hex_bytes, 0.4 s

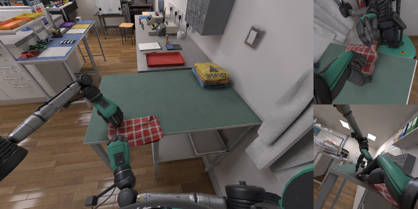R -189 492 254, -42 53 74, -9 -83 55, 0, tips 13 40 125, 23 48 125, 2 51 126, -13 47 122, -28 49 109. L -218 508 356, 1 100 0, -86 1 51, 42, tips 15 -20 124, 21 -76 125, 4 -77 125, -12 -75 122, -28 -77 110. Base. Head -8 45. Camera 1423, 0 72 69, 100 0 0

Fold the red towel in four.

800800800800800800FFF8008008008008008008008008008008008008008008008047BC804800800800B067F481280F80A82F80280185480280083A80080082F800800800800800800
